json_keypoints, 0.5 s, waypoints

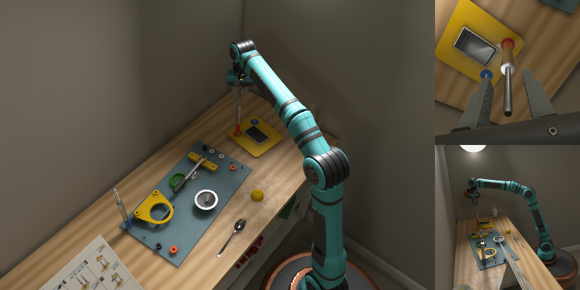R 792 -6 262, -4 3 -100, 50 87 1, 36. Base. Camera -181 640 1347, 56 -31 -77, -49 -87 0
{"arm": {"points": [796.2, -10.1, 382.3, 777.8, -30.7, 262.2, 805.8, 18.0, 262.7]}, "base": [0.0, 0.0, 0.000]}

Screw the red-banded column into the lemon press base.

{"arm": {"points": [828.0, -65.7, 313.6, 769.5, -21.7, 214.5, 817.9, 7.0, 214.6]}, "base": [0.2, 0.2, 0.000]}
